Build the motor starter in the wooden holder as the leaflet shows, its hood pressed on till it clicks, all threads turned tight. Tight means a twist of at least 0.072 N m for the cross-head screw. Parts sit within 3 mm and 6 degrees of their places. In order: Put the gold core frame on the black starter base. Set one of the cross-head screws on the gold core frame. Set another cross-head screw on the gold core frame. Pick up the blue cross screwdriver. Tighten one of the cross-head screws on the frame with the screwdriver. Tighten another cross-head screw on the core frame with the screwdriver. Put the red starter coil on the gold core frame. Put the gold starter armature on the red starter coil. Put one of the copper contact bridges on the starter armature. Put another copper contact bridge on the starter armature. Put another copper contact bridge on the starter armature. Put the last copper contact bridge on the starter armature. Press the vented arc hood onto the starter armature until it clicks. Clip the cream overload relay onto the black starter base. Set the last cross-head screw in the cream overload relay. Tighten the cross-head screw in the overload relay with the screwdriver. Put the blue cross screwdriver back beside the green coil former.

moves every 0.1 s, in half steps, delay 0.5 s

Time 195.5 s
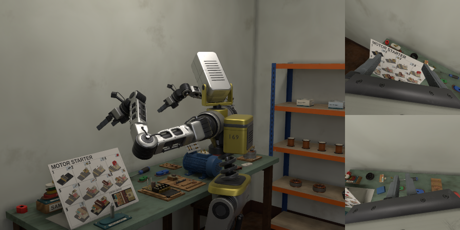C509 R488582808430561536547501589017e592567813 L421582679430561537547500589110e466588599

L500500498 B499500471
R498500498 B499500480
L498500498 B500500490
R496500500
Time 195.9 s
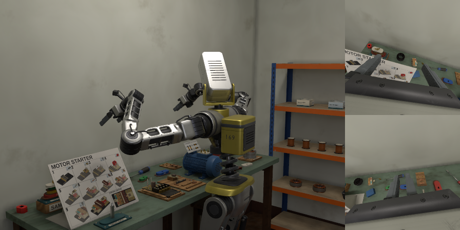C509 R507582817436561546559501581017e612567806 L422582700436561546559500581110e454588616

L498500498
hold
R502500500
hold
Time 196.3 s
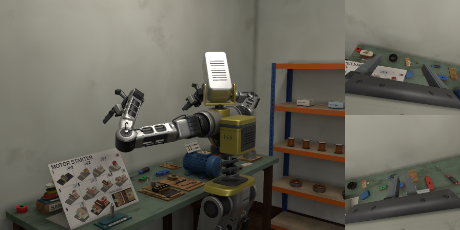C509 R518582821440562551565501576017e620567803 L424582711440561551565500576110e450588622

hold
hold
B500500502
B499500510
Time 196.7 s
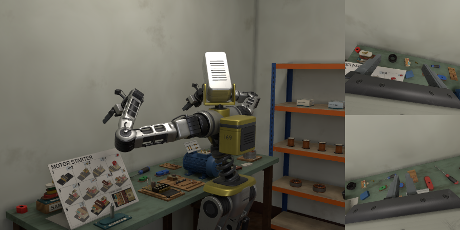C509 R517582821440562551565500576017e619567803 L423582710440561551565500576110e450588622

B497500521
R498500498 L500500498 B496500532
B495500542
R498500500 L500500498 B494500552
R498500500 L498500498 B493499560
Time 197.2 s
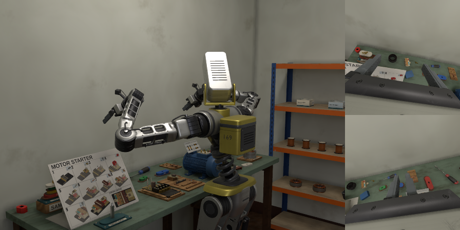C509 R516582820440562550564500577017e618567804 L423582709439561551564500577110e451588621

B492499567
L501500498 B491499572
B491500577
B490500580
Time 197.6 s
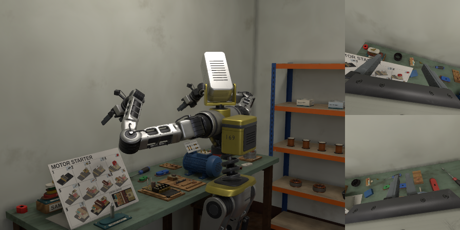C509 R504582814435562544557500582017e605567808 L423582694435561545557500582110e461588606

R498500499 B490499581
B490499580
B491499578
B491500574
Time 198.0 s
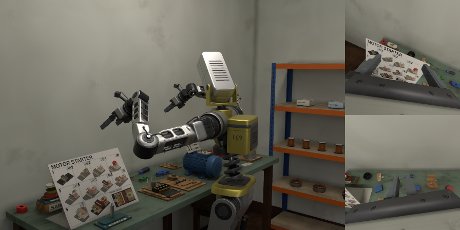C509 R480582794426562528536500593017e582567812 L428582658426561528536500593110e484588584

B492499569
B493499563
R501500501 B494500556
R501500501 L499500501 B494500547
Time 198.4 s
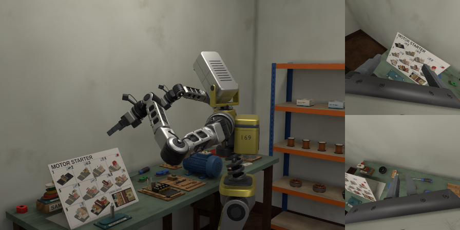C509 R462582772422562512516500599017e554566810 L440582629422561512516500599110e513588566

B495500536
L500500503 B497500526
R501500504 B499500515
L497500502 B502500508
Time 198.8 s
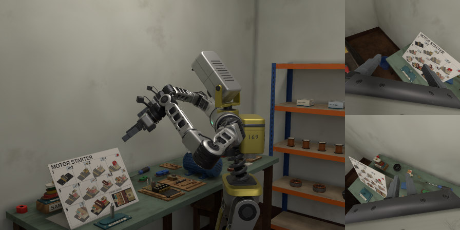C509 R449582748421562497496500600017e534566804 L456582603421561497496500600110e539588556

R500500503 B513500516
L499500498 B528501533
R492504496 B541502549
L494506494 B546502555
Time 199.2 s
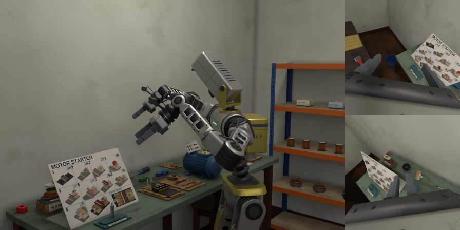C509 R445582735422562489486500599017e525567800 L467582592422561489486500599110e551588554

B543502552
R503498501 B531501538
B514500518
R506496504 L504498503
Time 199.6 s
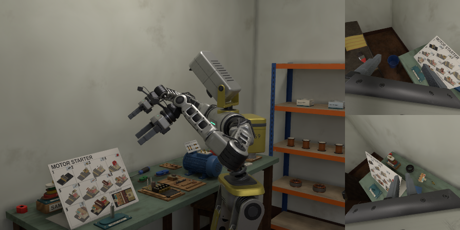C509 R431582722423561482477501597017e506567793 L465582580423561482477500597110e552588550

R508496507 L503496507
hold
hold
hold
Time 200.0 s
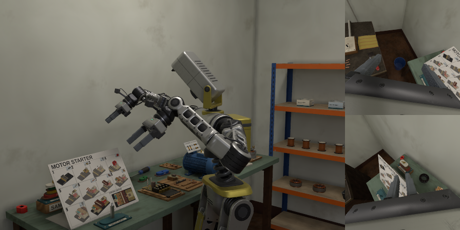C509 R413582701426562473466500594017e479567781 L463583565426562473466500594110e554588545

hold
R505478515501498497500
R508456531503494492503
R516448557506490488500
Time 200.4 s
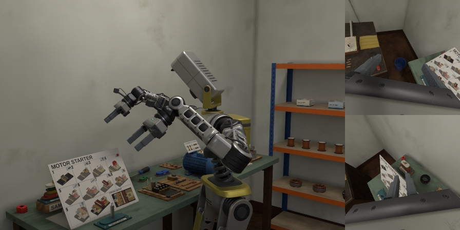C509 R414582702426562473467500594017e481567782 L464582566426561473466500594110e554588546

R520460575506488484504
R508488587508486481500
R490516591511484477505
R471540589513482476500
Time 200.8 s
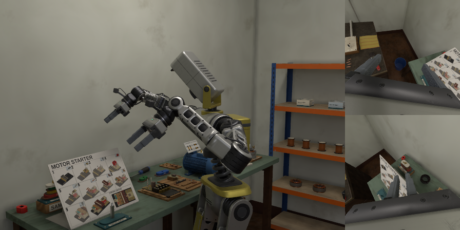C509 R415578705428564473465500594020e482567783 L464582566426561473466500594110e554588546

R460552585513482476504
R462562584514484478500
R469566585515484480504
R482568588514484482500
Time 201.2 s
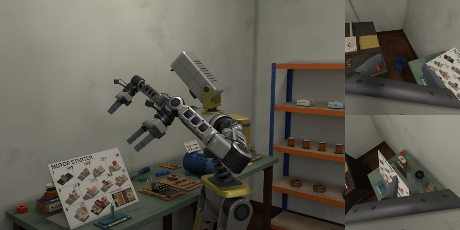C509 R417573720438573470457500590029e488571788 L464582566426561473466500594110e554588546

R493570588514484482504
R503572587515486484500
R511572588515486484503
R519572586515486484500
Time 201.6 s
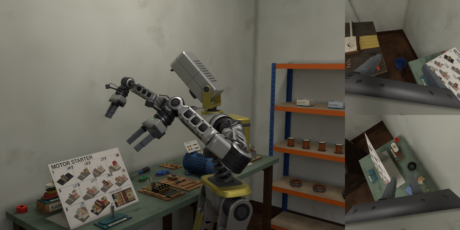C509 R410585739456585471446501584037e488573788 L464582566426561473466500594110e554588546

R524572584513488485503
R528574582514488487500
R533574579514488487503
R539576577513488490500
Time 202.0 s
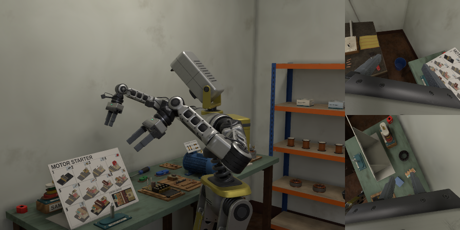C509 R409600757470592475437500578044e490576790 L464582566426561473466500594110e554588546

R542576575513490490500
R547576571513490490500
R549576566511490490500e534522511 Le501500502
R554578563509492491500
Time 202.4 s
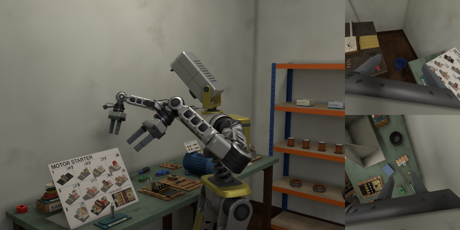C509 R415617777484597483429500570050e495579792 L464582566426561473466500594110e554588546

R553576561508492494500
R558576561508494494500
R557576559508496494500
R557578559506496495500
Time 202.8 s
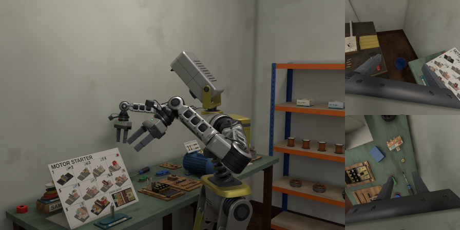C509 R425634793493599491424500565050e501583795 L464582566426561473466500594110e554588546

R555576556505496497500e527512505
R546560547504496498500e521514503
R533544533504498498500
R518526520
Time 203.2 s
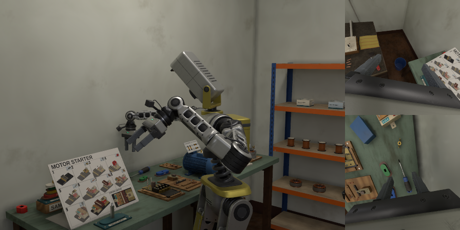C509 R437650805498600496421500561050e509586797 L464582566426561473466500594110e554588546

R509512509
R504504503
hold
R500500500
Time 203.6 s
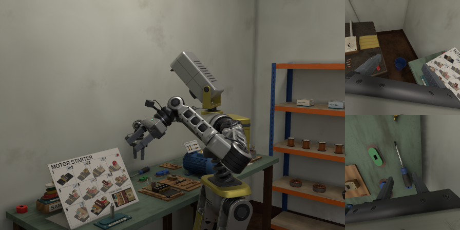C509 R447664815500600499419500559050e514588797 L464582566426561473466500594110e554588546

hold
hold
hold
R498516501500498500500
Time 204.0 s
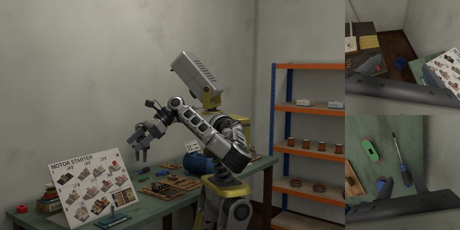C509 R448666817500600500419500559050e514588797 L464582566426561473466500594110e554588546

R496532502500496500500
R495548503500496500500e464484495
R492556502500494500500e451478490
R495554503e450484488
R495546503501496502500e456492487
R498538501
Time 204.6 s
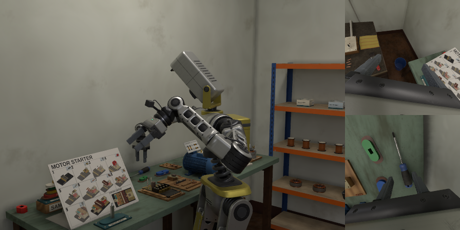C509 R448668817500600500419500558050e512588797 L464582566426561473466500594110e554588546

R498530501
R500522500
R500514500
hold
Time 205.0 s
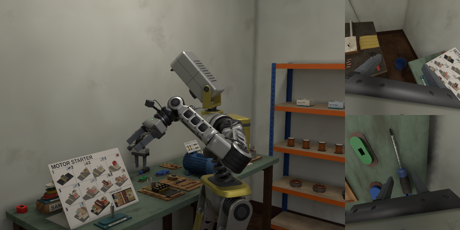C509 R447680817500600500416500555050e502584795 L464582566426561473466500594110e554588546

hold
hold
R500500500502500499460
R500500500502500499460
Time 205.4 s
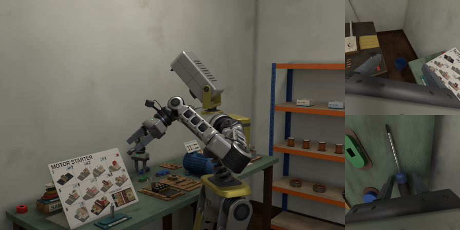C509 R446685817500600500416500555050e497584793 L464582566426561473466500594110e554588546

R500500500500500500467
hold
hold
hold
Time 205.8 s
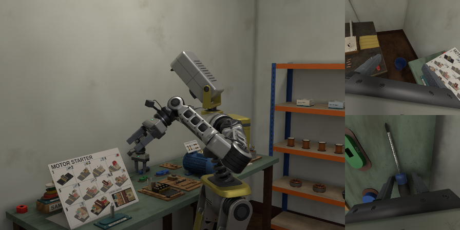C509 R446685817500600500416500555032e497584793 L464582566426561473466500594110e554588546

hold
hold
hold
R502500499
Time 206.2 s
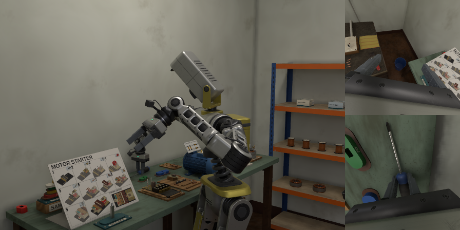C509 R446685817500600501416500555026e497584793 L464582566426561473466500594110e554588546

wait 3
R500486500
R500470500
R496454497e532492511 Le499500498
R490444489e529488511 Le499500498
R474440468499502498500
R457440445501504497500
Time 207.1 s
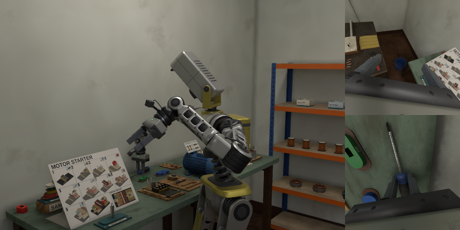C509 R447684817500600501416500555026e498584793 L464582566426561473466500594110e554588546

R443440432502504499500
R441440431502504499500
R442436434502504499500
R445432435502504499500
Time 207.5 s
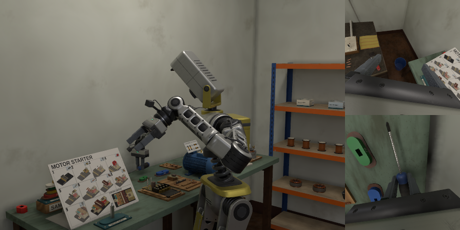C509 R445675816500600501416500555026e504582795 L464582566426561473466500594110e554588546

R451428434503504496500
R457426432503504496500
R467424429503506496500
R477422429504506498500
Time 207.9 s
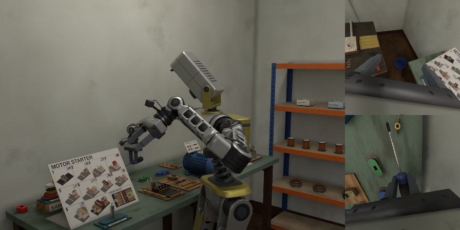C509 R432660800501600502418500558026e500582794 L464582566426561473466500594110e554588546

R489422425504506498500
R497424424503506496500
R510426422502508495500
R521428424503508496500
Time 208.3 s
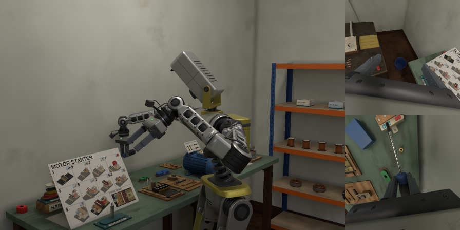C509 R423644786503600504421500561026e493581791 L464582566426561473466500594110e554588546

R537432427503508496500e492484493
R548436429505508496500e495482494
R561442432504508494500
R569448434504508494500 L499500503
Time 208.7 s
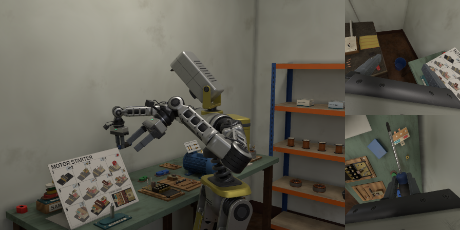C509 R422628770506600507424500565026e488579789 L464582566426561473466500594110e554588546

R568458442504508494500 L500496520
R561468447502508495500e500482496 L500494538
R563474446502508495500e501474497 L497492555499500503496
R569474439502510495500e494472492 L495490578498500505500
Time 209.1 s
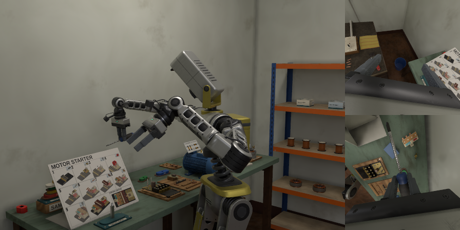C509 R430616757508599509427499569026e487576788 L464582566426561473466500594110e554588546

R567478426504510494500e481468483 L494492596498500505490
R546486414505512491500e461458465 L490494604e412476528
R522494401505512491500 L485498604499500503490e420454527
R504504392503512492500 L484504603500500504500
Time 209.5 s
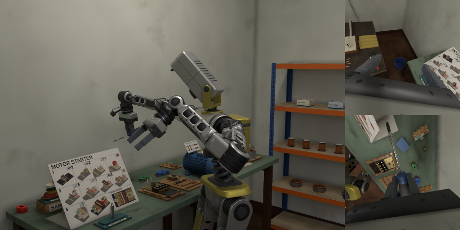C509 R446606743512599512432499573026e487573787 L463581573425561473466500594106e548588546

R496512389503514492500 L486512602500500504490e431434541
R490522390503514492500 L489518603499502503500e440420546
R485530394503514492500 L494522600499502503491e443422553
R482536396501514493500 L500530599499502503500e441432563
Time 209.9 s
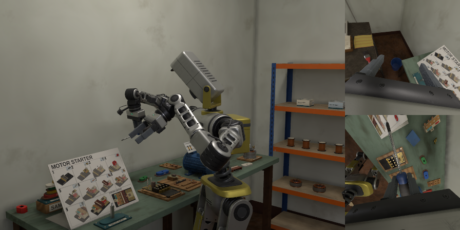C509 R456603726517597515438499579026e479564780 L462580594423558472466500594086e530583552

R479540395501514493500 L506536597500500504492e446428572
R476544397503514492500 L511542594e449432584
R475546399503514492500 L512546592499500503497e451438594
R471546401501514493500 L509552589499500503500e457442602
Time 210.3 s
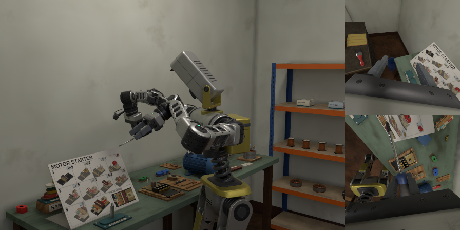C509 R455606706523596516445499583026e465557762 L459583613422556472466500594067e516569562

R468542400501514493500 L506556588499502503500e465446614
R466536399503514492500 L504556589500502504500e474452623
R466528403501514493500 L501554581e480468618
R470518417499512494500 L499546569501500502500e481494591
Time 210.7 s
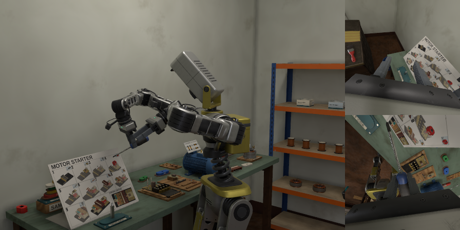C509 R450615682531594517454499589026e456557741 L461592636420553471466500594056e504554580

R477508438500508496500 L501532548
R489504468499504498500 L500516524
hold
R498500501 L501500502
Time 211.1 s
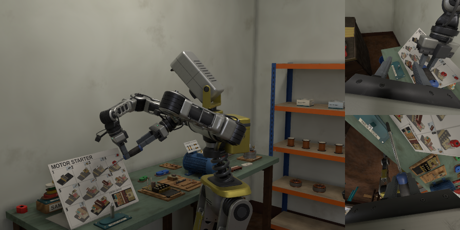C509 R443622662538591516463499593026e452563718 L462604654419550471467500594056e498545606

hold
hold
hold
hold
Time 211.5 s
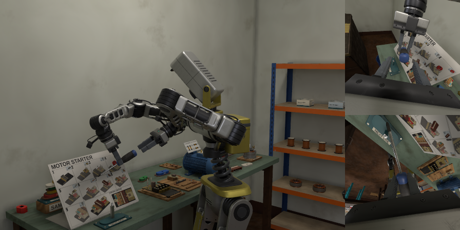C509 R441623653540590514467500594026e453566709 L462608661418550471466500594056e496547614

hold
R499500498
R497500499
hold
hold
